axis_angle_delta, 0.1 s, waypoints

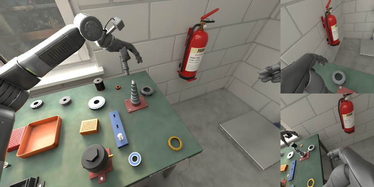R 475 -293 287, -26 78 -57, 95 11 -29, 96, tips 15 -12 123, 21 106 124, 4 106 125, -13 107 122, -28 104 102. L 634 132 203, -11 -35 -93, -96 29 0, 96, tips 15 9 124, 24 -103 125, 6 -102 126, -10 -41 66, -21 -39 60. Base. Head 10 32. Camera 197 14 478, 69 15 -71, 17 -98 -4

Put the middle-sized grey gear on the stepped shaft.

right position: 6.9 10.8 -1.0; rotation: -0.41 -0.32 0.85 11.1
left position: 0.1 0.0 0.2; rotation: -0.42 -0.80 0.43 0.3; thumb: 0.0 0.0 0.0; index: 0.0 0.0 0.0; middle: 0.0 0.0 0.0; ring: 0.0 0.0 0.0; little: 0.0 0.0 0.0
base: 0.0 0.0 0.0
head: -0.3 -0.1
